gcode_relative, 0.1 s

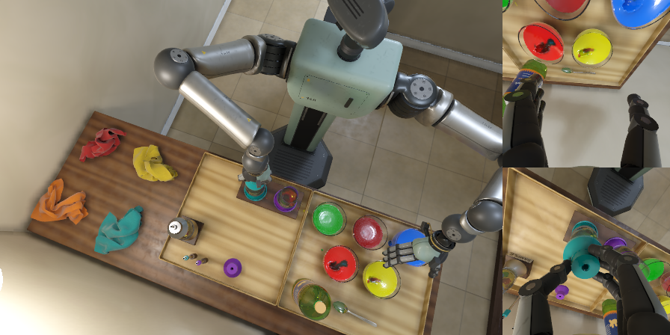R 430 -149 252, -2 1 -100, -50 87 2, 37, tips 0 -29 144, 23 12 148, 0 25 147, -23 14 146. L 552 423 282, 50 1 -87, -1 100 0, 126, tips 0 75 145, 23 -74 147, 0 -74 146, -23 -74 147. Base. Camera 652 -81 1232, -25 -10 -96, -33 94 -1

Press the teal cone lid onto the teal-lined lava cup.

T1 G91 G1 X0.0 Y0.0 Z0.0 A0.0 B0.0 C0.0 S22.2
T1 M100 (thumb) 0.0 -5.0 4.0
T1 M100 (index) 0.0 3.0 2.0
T1 M100 (middle) 0.0 3.0 1.0
T1 M100 (ring) 0.0 3.0 2.0
T2 G91 G1 X-0.1 Y-0.3 Z0.2 A0.0 B0.0 C0.0 S125.5
